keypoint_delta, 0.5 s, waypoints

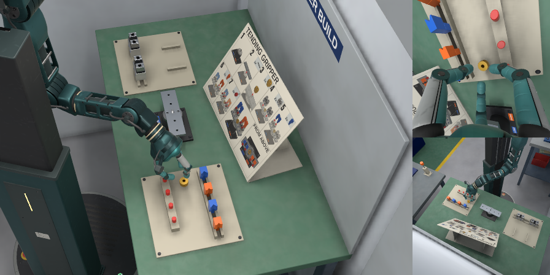R -46 1479 989, 34 93 -14, -74 35 58, 36, tips 0 -26 153, 23 13 152, -23 13 153. Base. Camera 1548, 2 80 60, 100 -2 0

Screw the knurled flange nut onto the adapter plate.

R553532480430535529415496537t500500500i500500500m500500500 B500500500
